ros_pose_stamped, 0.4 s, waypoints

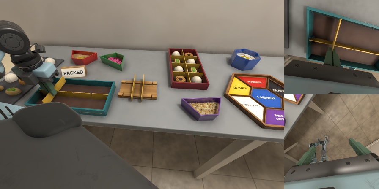R 396 -345 274, 0 0 -100, 0 -100 0, 110. L 268 526 49, 0 0 -100, 50 -87 0, 2. Base. Camera 193 46 405, 55 39 -74, 58 -81 0
right_pose: {position: {x: 0.3964, y: -0.3450, z: 0.2742}, orientation: {x: -1.000, y: 0.000, z: -0.002, w: 0.002}}
right_gripper: {position: 0.1100}
left_pose: {position: {x: 0.2678, y: 0.5255, z: 0.0487}, orientation: {x: -0.966, y: -0.260, z: 0.000, w: 0.000}}
left_gripper: {position: 0.0016}
base: {forward: 0.0000, left: 0.0000, turn_left: 0.000}

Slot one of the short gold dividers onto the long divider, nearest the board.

right_pose: {position: {x: 0.3958, y: -0.3448, z: 0.2743}, orientation: {x: -1.000, y: 0.000, z: 0.000, w: 0.000}}
left_pose: {position: {x: 0.2678, y: 0.5255, z: 0.0387}, orientation: {x: -0.967, y: -0.256, z: 0.000, w: 0.001}}
left_gripper: {position: 0.0000}
base: {forward: -0.0001, left: 0.0003, turn_left: 0.000}
